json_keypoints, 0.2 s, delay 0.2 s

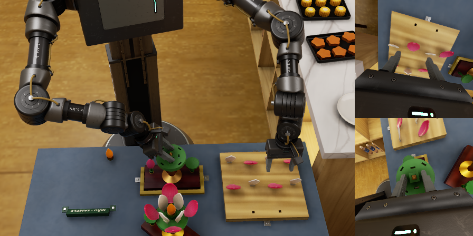R 503 27 148, 14 56 -82, 97 -23 0, 38. L 653 370 144, 12 -3 -99, -23 -97 0, 67. Base. Camera 1326 -139 1382, -61 14 -78, 25 97 -2
{"right": {"points": [486.6, -39.7, 246.2, 474.5, 33.9, 147.8, 531.3, 20.2, 147.9]}, "left": {"points": [638.4, 373.3, 263.2, 642.6, 327.6, 144.2, 662.4, 412.0, 144.0]}, "base": [0.0, 0.0, 0.000]}

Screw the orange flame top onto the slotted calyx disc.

{"right": {"points": [464.3, -71.3, 276.4, 444.9, -2.7, 173.7, 511.9, -24.3, 170.8]}, "left": {"points": [638.2, 373.2, 263.3, 642.4, 327.5, 144.3, 662.3, 411.9, 144.1]}, "base": [-0.1, 0.0, 0.000]}
